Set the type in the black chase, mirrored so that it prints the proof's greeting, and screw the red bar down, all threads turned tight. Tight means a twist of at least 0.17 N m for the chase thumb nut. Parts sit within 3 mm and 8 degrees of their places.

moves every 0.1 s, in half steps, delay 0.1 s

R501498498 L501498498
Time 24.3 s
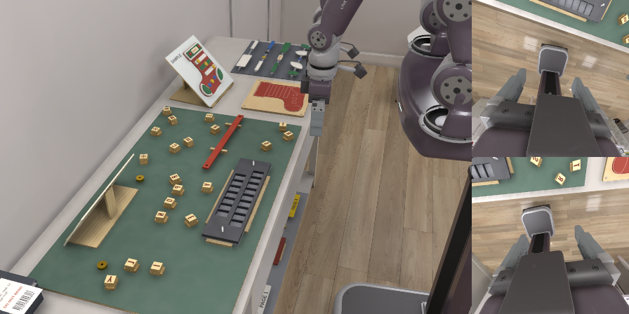C537 R559691584501600500521500598094e577566578 L545671510500600500521500598094e576554491

B500499502
B500497507
B500495514
B499492522
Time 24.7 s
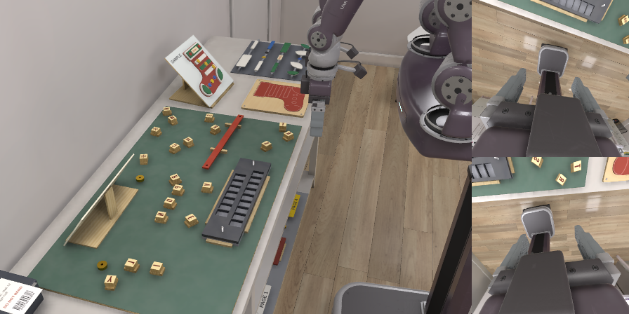C537 R558691583501600500520500598094e577566578 L545671509500600500520500598094e576554491

B499490529
B499487536
B499485543
B499482549
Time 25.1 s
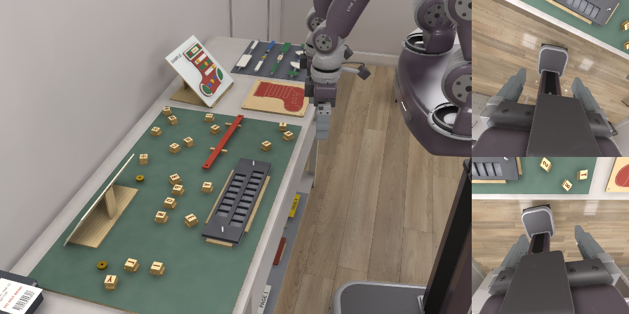C537 R553691580501600500510500599094e573566577 L547671505500600500511500599094e580554490

B500480554
B500478560
B499477564
B499475570
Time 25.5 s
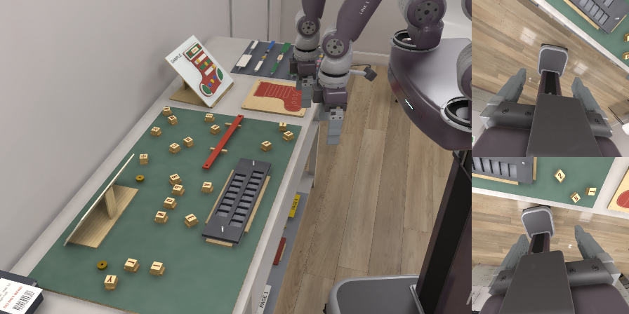C537 R544691575501600500494500600094e565566574 L551671500500600500494500600094e585554490

B500473574
B500473576
L502500501 B499472579
B499470583
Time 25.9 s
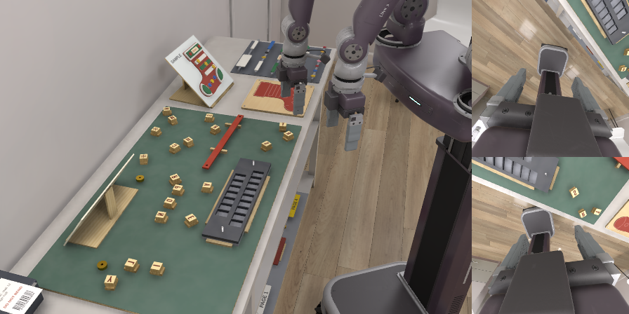C537 R535691565501600500471500596094e555566569 L558671493500600500472500596094e594554491

B500469584
B500470583
B500470585
B500470584
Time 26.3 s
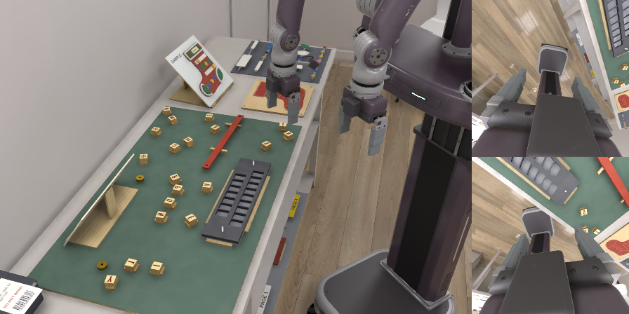C537 R527691551501600500448500586094e546566561 L568671488500600500448500586094e602554495

B500470584
B499470583
B499472579
B500472577
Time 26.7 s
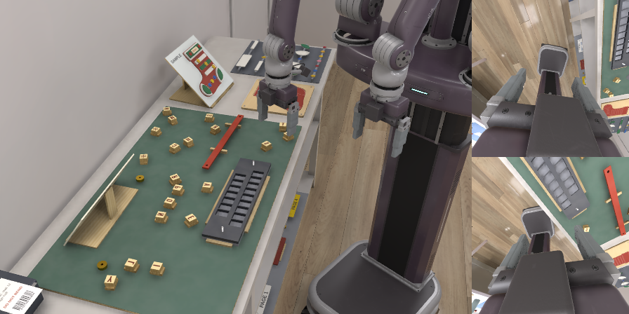C537 R523691536501600501429500570094e539566550 L578671485500600500429500570094e610554500

B500474573
B499475569
B499476565
B499479559
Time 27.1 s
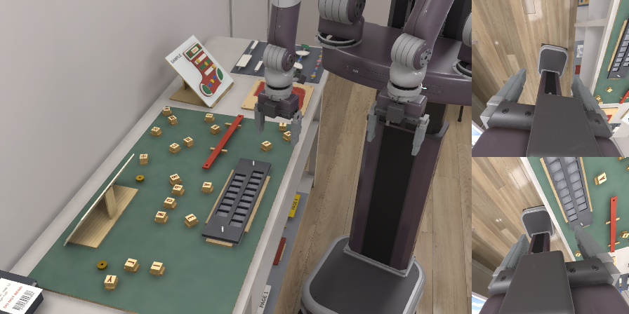C537 R522691523501600501415500553094e535566539 L588671485500600500415500553094e616554507

B500481554
B500483547
B499485541
B499487535
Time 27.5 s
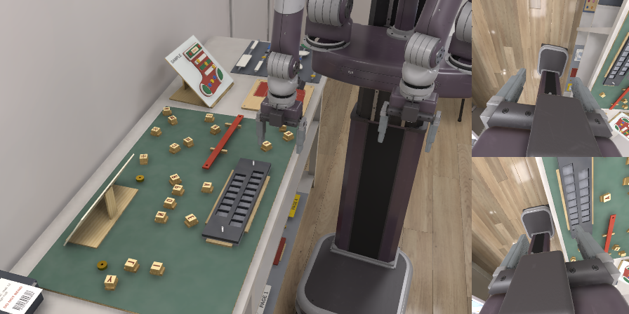C537 R524691513501600501408500539094e533566531 L594671486500600500408500539094e618554512

B499490528
B500492521
B500495514
B500498507
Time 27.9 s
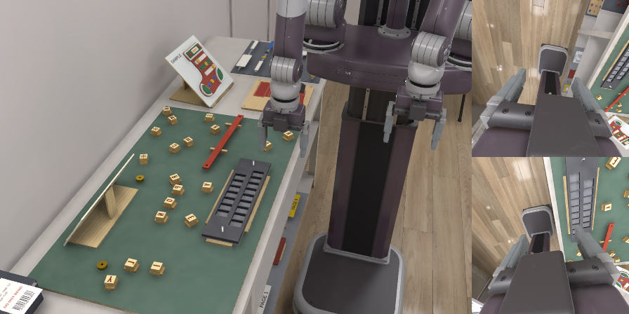C537 R525691509501600501405500532094e533566527 L597671487500600500405500532094e620554516

hold
R503498502
hold
hold
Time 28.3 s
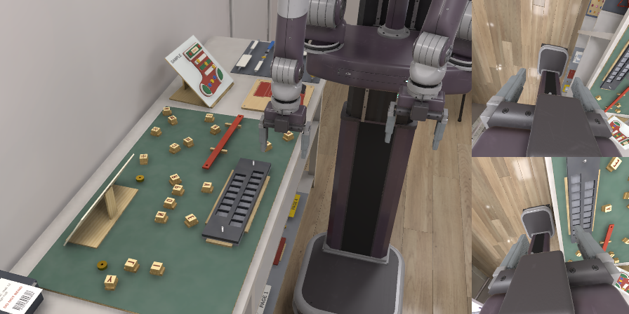C537 R525691508501600501405500531094e533566526 L598671487500600500405500531094e620554516

hold
hold
R502504501 L502504501
R502514501e500516500 L502514501e500516500
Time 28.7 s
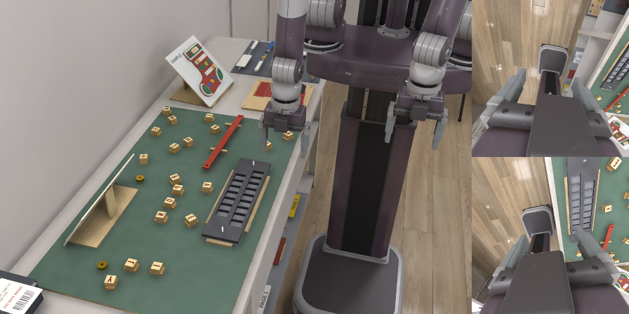C537 R525691508501600501405500531094e533566526 L598671487500600500405500531094e620554516

R502528501e500530503 L502528501e502530501
R502540504e500542500 L502540501e500542500
R502550501e498548493 L502550501e497548495
R502548501e498548496 L502548501e497546495
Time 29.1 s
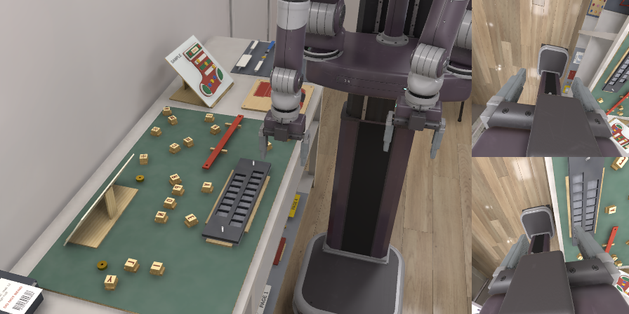C537 R525699509501600501405500531094e533573526 L598679487500600500405500531094e619560516

R502544501e500546497 L500546503e497544498
R500540503e500542500 L502540504e500542500
R502540504e500542500 L503538502e502542501
R502538501e502540501 L502538501e502542501
